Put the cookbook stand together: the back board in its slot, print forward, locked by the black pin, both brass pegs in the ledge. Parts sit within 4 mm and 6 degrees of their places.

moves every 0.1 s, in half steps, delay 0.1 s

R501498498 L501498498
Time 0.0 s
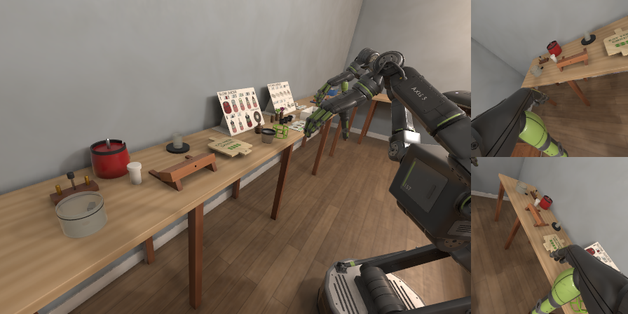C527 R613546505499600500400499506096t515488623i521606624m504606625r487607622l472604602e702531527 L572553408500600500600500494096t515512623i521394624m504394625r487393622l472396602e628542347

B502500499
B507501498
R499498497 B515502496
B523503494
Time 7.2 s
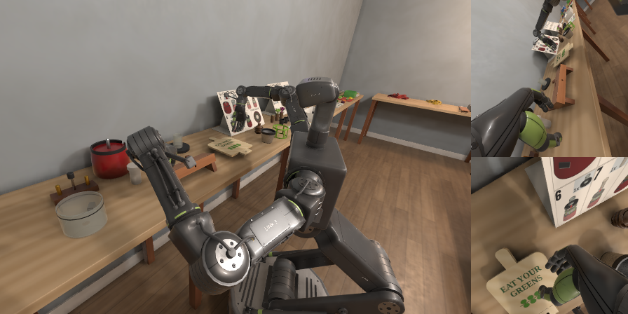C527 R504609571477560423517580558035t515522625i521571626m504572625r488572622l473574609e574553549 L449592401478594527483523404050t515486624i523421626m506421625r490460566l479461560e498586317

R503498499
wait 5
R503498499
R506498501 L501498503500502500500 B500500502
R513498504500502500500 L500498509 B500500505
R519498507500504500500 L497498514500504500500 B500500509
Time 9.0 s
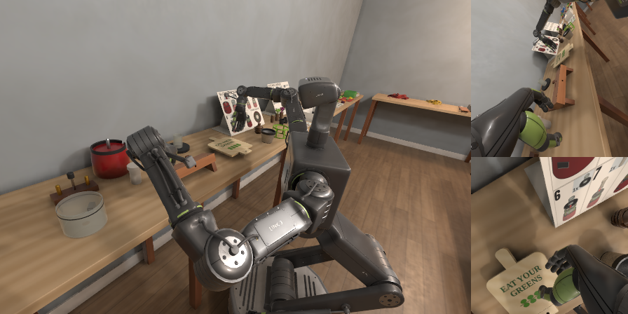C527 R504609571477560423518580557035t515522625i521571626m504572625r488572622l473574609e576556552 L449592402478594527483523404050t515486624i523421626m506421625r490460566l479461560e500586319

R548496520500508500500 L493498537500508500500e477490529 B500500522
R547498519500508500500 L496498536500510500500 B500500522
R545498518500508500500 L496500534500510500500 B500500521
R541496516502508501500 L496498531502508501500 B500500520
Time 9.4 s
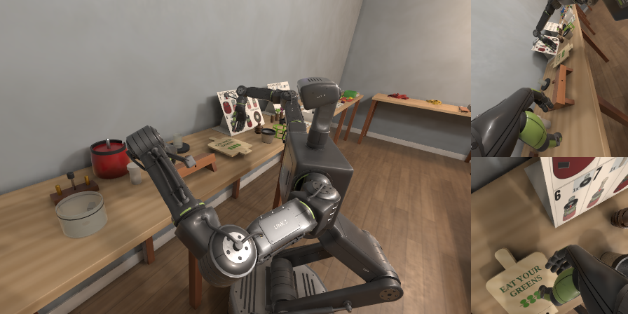C527 R504609571477560423518580557035t515522625i521571626m504572625r488572622l473574609e577559553 L450592401479594527482523404050t515486624i523421626m506421625r490460566l479461560e502585320

R538496514502506501500 L495498529502506501500 B500500518
R532496512500506500500 L496498525500506500500 B500500516
R528498512 L496500521500506500500 B500500514
R524498510501504498500 L496500518 B500500511
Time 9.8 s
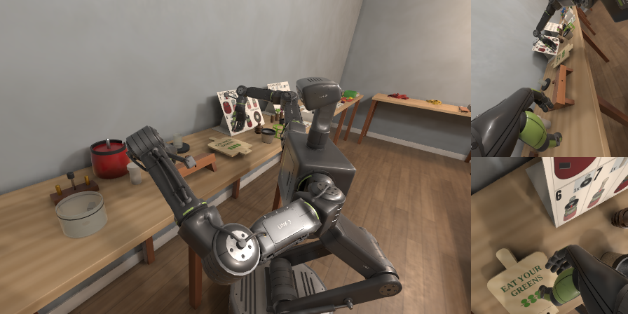C527 R504609571477560423517580558035t515522625i521571626m504572625r488572622l473574609e576560553 L450592401478594527482523404050t515486624i523421626m506421625r490460566l479461560e503585321

R518496504 L498498513500502500500 B500500508
R511496501500502500500 L501498507 B500500505
R506498501
hold
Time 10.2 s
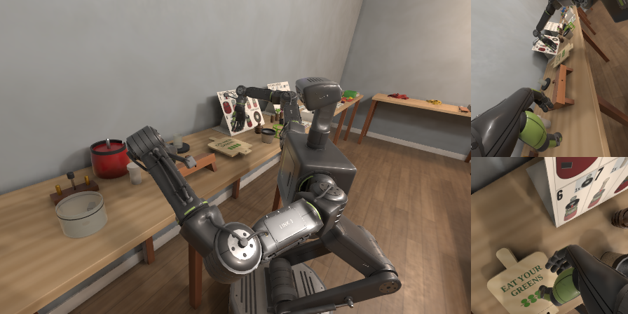C527 R504609571477560423517580558035t515522625i521571626m504572625r488572622l473574609e576560552 L450592401478594527483523404050t515486624i523421626m506421625r490460566l479461560e504585321

hold
hold
R487500498
R469504500
R455506500
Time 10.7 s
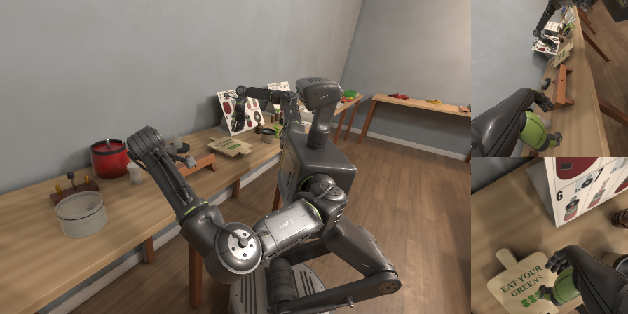C527 R502609571477560423517580558035t515522625i521571626m504572625r488572622l473574609e573561553 L450592401478594527483523404050t515486624i523421626m506421625r490460566l479461560e504585321

R448506501
R441508502502502501500
R435510501
R432512502
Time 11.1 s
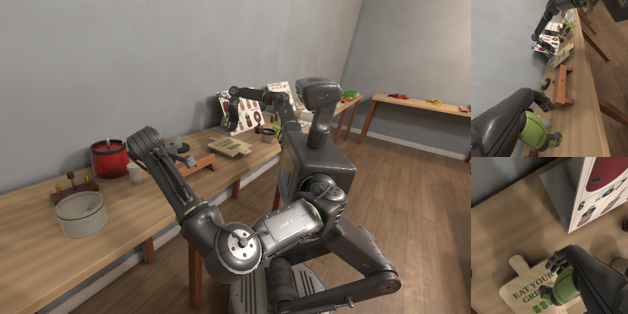C527 R490611572477561424518580558035t515522625i521571626m504572625r488572622l473574609e560561553 L450592401478594527483523404050t515486624i523421626m506421625r490460566l479461560e504585321

R434514503
R444526501500502500500
R459538497
R479546496
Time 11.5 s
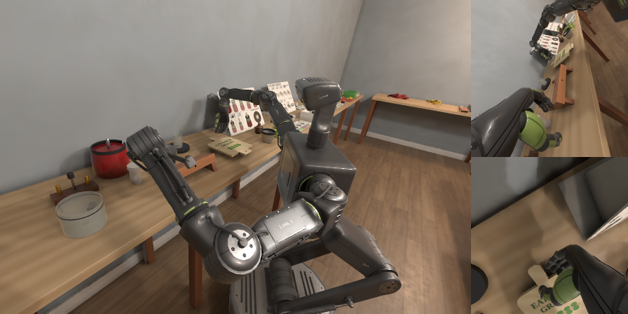C527 R476616572477561424518580558035t515522625i521571626m504572625r488572622l473574609e544563549 L449593401478594527483523404050t515486624i523421626m506421625r490460566l479461560e504585321

R496546494
R502538487
R499526479
R497512474
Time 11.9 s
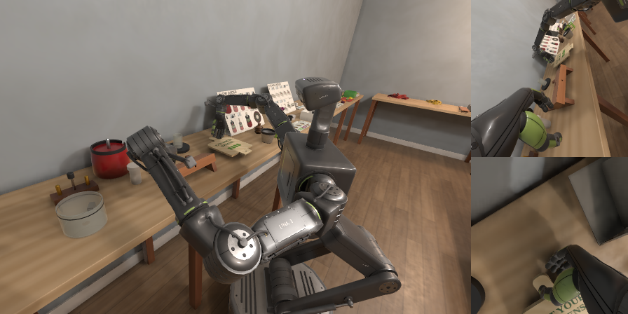C527 R474626570477560424518580558034t515522625i521571626m504570625r488572622l473574609e545565550 L450592401478594527483523404050t515486624i523421626m506421625r490460566l479461560e504585321

R496504471e504488497
R495502473
R496502480m500505502
R499502488m500506502
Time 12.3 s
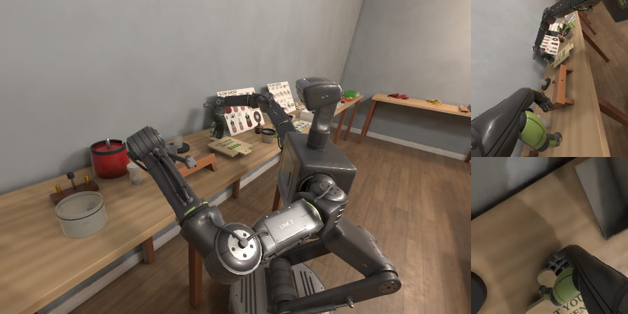C527 R472626566476561424518579558033t515522625i521571626m504567624r488572622l473574609e546563550 L450593401478594527483523404050t515486624i523421626m506421625r490460566l479461560e503585321

Rm500507502
hold
Rm500508502
Rt500506500i500494500m500499501r500495500l500495500
Rm500497501
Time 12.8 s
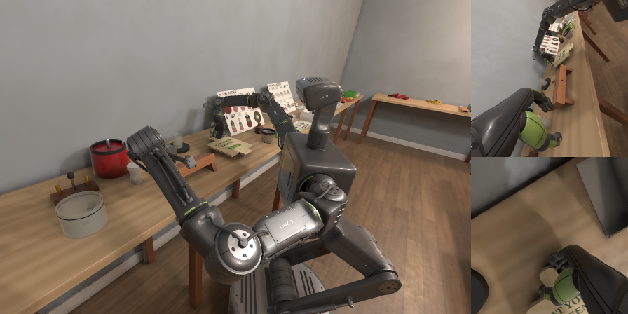C527 R472626565477561425518579559031t515523625i521570626m504568625r488571622l472573609e546563550 L450592401478594527483523404050t515486624i523421626m506421625r490460566l479461560e503585321

Rt500505500i500494500m500496500r500495500l500495500
Rt500505500i500494500m500495500r500495500l500495500
Rt500505500i500494500m500495500r500495500l500495500
Rt500505500i500493500m500495500r500494500l500495500
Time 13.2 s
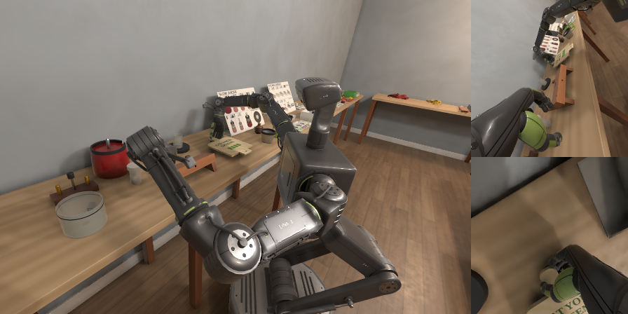C527 R472627565477561424518579558016t515530625i521562626m504561625r488564622l472566609e546563550 L449593401478594527483523404050t515486624i523421626m506421625r490460566l479461560e503585321

Rt500502500i500499499m500495500r500494500l500495500
Rt500500499m500495500r500494500l500495500
Rt500504499i500496499m500500499r500499499l500492500
Rt501517495i499490498m500498498r500497499
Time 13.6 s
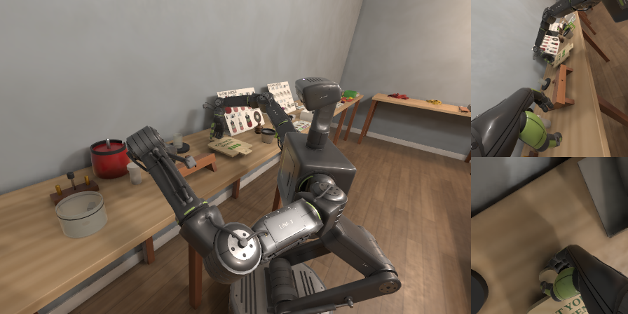C527 R472627565477560424518580558014t515530625i521560625m504557626r487560622l472559609e546563550 L449593401478594527483523404050t515486624i523421626m506421625r490460566l479461560e504585321

Rt503528490i499484495m500495497r500496498
Rt504535484i499481492m500491496r501494498
Rt504533485
Ri499483493
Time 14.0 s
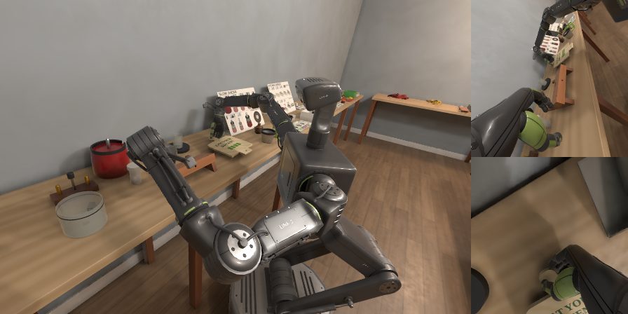C527 R472627565476560424517580557008t515534624i521557625m504556625r488558622l472555609e546563550 L450592401478594527483523404050t515486624i523421626m506421625r490460566l479461560e504585321

R503500499
hold
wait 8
R504494500496500504500
R504486500486500511500
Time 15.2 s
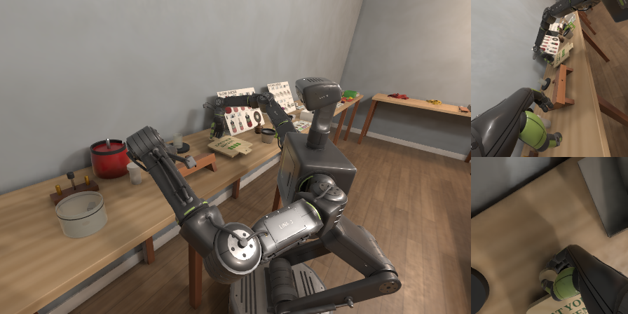C527 R472626565475558422516582556007t515534624i521557625m504556625r488558621l472555609e547564550 L449593401478594527483523404050t515486624i523421626m506421625r490460566l479461560e503585321

R507474499475498519500e527534518
R511460496470496530500t503529487i499482492m501492496r500496498e539544526
R517444493468494538500
R522426487472492542500
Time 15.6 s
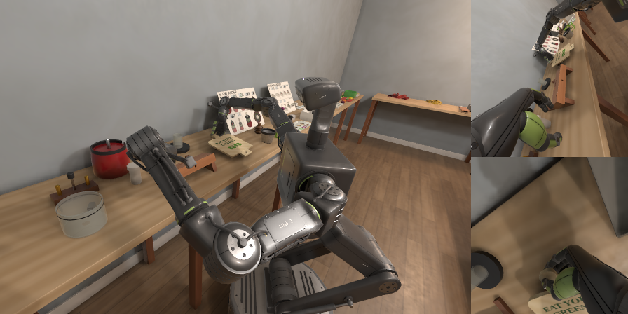C527 R474618564468534411497593537005t515536624i524555625m504557624r488558621l472555609e555572555 L449592401478594527483523404050t515486624i523421626m506421625r490460566l479461560e504585321

R529414477483490543500e573572523
R537406471494488544500i495486494
R546400465505492540500e552610508
R556396454513494536500
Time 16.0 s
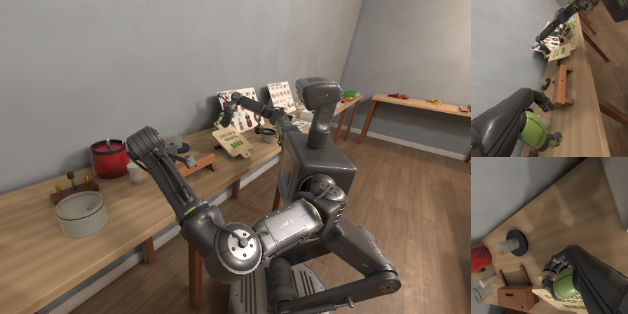C527 R482598558467518407465589530005t514535624i520554624m504556624r487558621l472555609e570592559 L450592401478594527483523404050t515486624i523421626m506421625r490460566l479461560e504585321

R567400451517498529500t506530486l501498499
R572404444515500523500
R563402451513498520500i501488495m500494498
R546394461513498520500
